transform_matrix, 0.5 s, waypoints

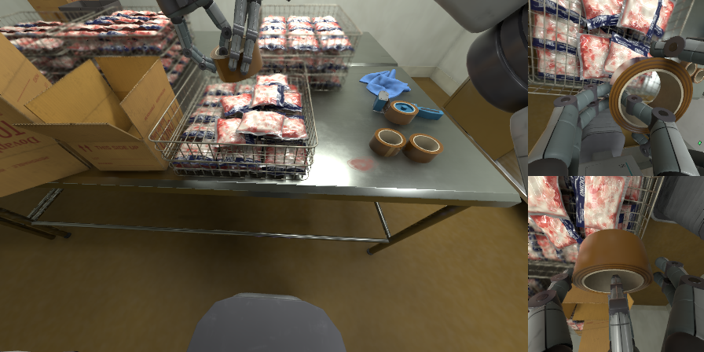R 620 86 341, -6 31 -95, -98 -17 0, 109, tips 0 -65 146, 12 62 147, -12 61 147. L 612 133 326, 11 -28 -95, 16 -94 29, 8, tips 0 11 145, 12 -15 146, -12 -13 146. Camera 190 7 484, 59 4 -80, 5 -100 -1
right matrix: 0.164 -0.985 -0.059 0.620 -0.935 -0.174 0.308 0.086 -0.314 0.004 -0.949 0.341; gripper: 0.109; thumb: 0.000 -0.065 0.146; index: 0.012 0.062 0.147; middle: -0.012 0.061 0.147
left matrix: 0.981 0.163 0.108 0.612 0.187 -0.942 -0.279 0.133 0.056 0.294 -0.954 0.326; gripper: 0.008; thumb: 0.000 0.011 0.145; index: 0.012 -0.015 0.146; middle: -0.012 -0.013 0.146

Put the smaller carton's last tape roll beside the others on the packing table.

right matrix: 0.163 -0.985 -0.060 0.619 -0.936 -0.173 0.305 0.087 -0.311 0.006 -0.950 0.335; gripper: 0.101; index: 0.012 0.053 0.146; middle: -0.012 0.052 0.147
left matrix: 0.981 0.163 0.108 0.613 0.187 -0.942 -0.280 0.132 0.056 0.295 -0.954 0.327; gripper: 0.000; thumb: 0.000 -0.010 0.134; index: 0.012 0.004 0.139; middle: -0.012 0.005 0.138
